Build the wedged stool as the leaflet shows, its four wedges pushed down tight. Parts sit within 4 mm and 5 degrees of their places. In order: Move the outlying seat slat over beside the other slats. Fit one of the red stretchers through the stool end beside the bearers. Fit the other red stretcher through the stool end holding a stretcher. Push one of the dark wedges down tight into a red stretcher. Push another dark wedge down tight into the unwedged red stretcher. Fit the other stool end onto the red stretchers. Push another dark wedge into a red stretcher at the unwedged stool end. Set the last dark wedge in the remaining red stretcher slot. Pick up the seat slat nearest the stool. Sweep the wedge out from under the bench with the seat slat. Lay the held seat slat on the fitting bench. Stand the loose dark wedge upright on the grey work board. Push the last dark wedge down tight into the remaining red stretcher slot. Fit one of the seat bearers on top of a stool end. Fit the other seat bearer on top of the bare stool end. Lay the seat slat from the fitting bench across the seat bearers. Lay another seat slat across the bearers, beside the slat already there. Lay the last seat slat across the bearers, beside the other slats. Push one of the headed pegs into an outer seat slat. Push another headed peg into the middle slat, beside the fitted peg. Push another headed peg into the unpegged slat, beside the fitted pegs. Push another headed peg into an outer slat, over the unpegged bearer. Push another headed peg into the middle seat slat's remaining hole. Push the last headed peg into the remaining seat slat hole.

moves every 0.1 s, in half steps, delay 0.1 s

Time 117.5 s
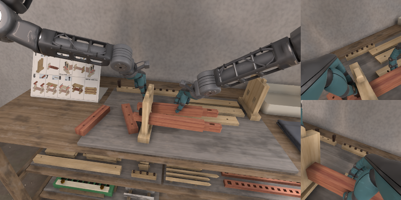C532 R533607409466594503507499600025t515526624i523567625m506566625r490543556e601501342 L496593412525597496485500401000t515462625i517451625m506456574r490460566e394520380

L502522501t500493498i498502499m500500497
L502518501t502469486i499524486m500500497r500500497
L500518500i503528484m500500497r500500497
L500518500t504469486m500500497
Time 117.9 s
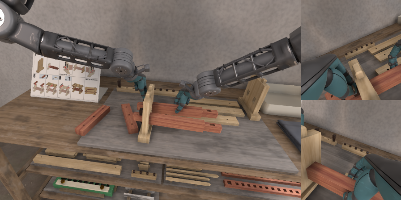C532 R533607409466594503507499600025t515526624i523567625m506566625r490543556e601501342 L496596412525597496485499401000t514460625i518453624m506456570r490460562e395521380

L500518503m500500497r500500497
Rt498516496 L500516503m500500497
Lm500500497r500499497
L499512502m500500497
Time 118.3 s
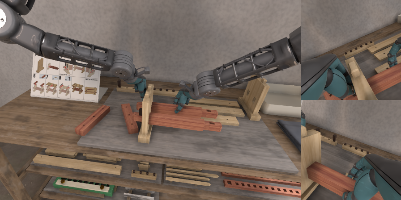C532 R532607409466594503507500600025t516526625i523567625m506566625r490543556e601501342 L497597412525597496485499401000t511459624i518453624m506456566r490459559e395521381

Lm500500497r500499498
Lm500499498r500499499
R506498502
R506498499501502498500 Lr500499499
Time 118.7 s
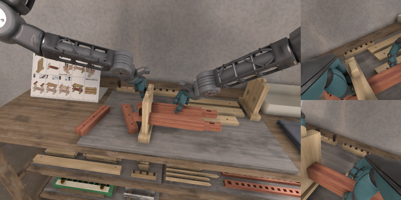C532 R532607409466594503507500600025t516526625i523567625m506566625r490543556e601501342 L497597412525597496485499401000t511459624i518453624m506455563r490458556e395521380

R504498495501506498500
R503498492500508500500
R503500490500506500500
R503500490500506500500
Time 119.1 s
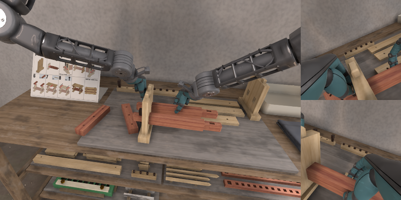C532 R532607409466594505511499599025t515527624i523568625m506567626r490543556e600501340 L497597412525597495485499401000t511460624i518453624m506455563r490457556e395521380

R502500487498506499500
R501500486498508499500t499513496m500492497
R499500484500508500500
R497500483500506500500
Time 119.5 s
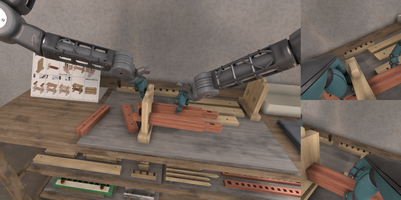C532 R532607407467594507517498599025t514528624i524568625m506568626r490543556e599502339 L497597412525597495485499401000t511459624i518453624m506455563r490457556e395521380

R497500483497506500500
hold
hold
R497500488500502500500
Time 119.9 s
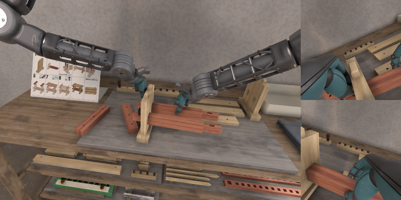C532 R532607406467594508519499598025t514528624i524568625m506568626r490543556e599502338 L497597412525597495485499401000t511459624i518453624m506455563r490457556e395521380

R496500485500504500500
R496500482499506502500m500490496
R495500484499506502500
R493500483497506500500
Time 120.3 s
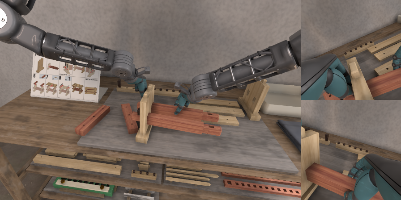C532 R532607405467594509524498597025t514528624i524568625m506568626r490543556e598502337 L497597412525597495485499401000t511459624i518453624m506455563r490457556e395521380

R492500484497506500500
Rt501512497
hold
hold
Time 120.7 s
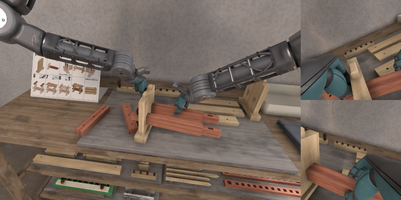C532 R532607404468594510527499596025t514528624i524568625m506568626r490543556e597502336 L497597412525597496485499401000t511459624i518454624m506455563r490457556e395521380

L497510500500502500500t507475489i504522488r500500501
Lt506492496i501504497m500501504r500501504
L496508502500504500500t504512500i498482501m500500506r500501505
L496506502500504500500t504519501i497473502m500502508r500503507
L497504500500506500500t503518501i497475502m500501508r500502507
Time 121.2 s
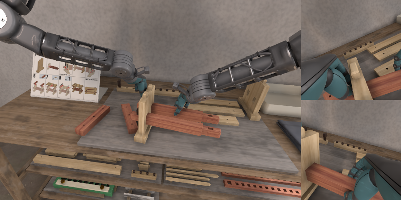C532 R532607404468594510526499596025t514528624i523568625m506568625r490543556e597502336 L497597413525597495483499402001t514467624i517445623m506456569r490459561e394521381

L497502498500506500500t501514501i497478502m500501504r500501505
Rt502513497 Lt500505500i499491500m500500502
L500496500500504497500t500501500i500499500m500499501
L500496500500506497500i500503500
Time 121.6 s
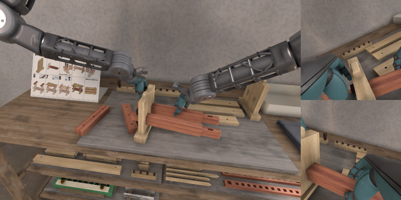C532 R532607403467594510526499596025t514528624i523568625m506568625r490543556e597502336 L497597413526596494479499402023t515479625i515425626m506457573r490460566e393521383

L497496500500506500500
L497498500500504500500i500502500
L500498500500504500500
L499496502498504499500
